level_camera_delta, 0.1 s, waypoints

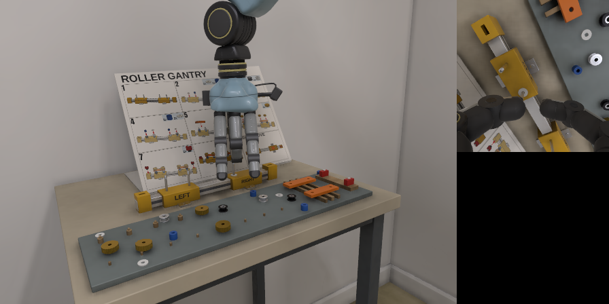R 8 200 698, 0 100 0, 1 0 -100, 15, tips 0 -21 158, 30 118 162, 0 18 160, -30 116 164. Camera 272, -1 26 97, 100 5 0

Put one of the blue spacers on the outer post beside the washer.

R528520439500506500501t500500500i500506495m500500500r500507493
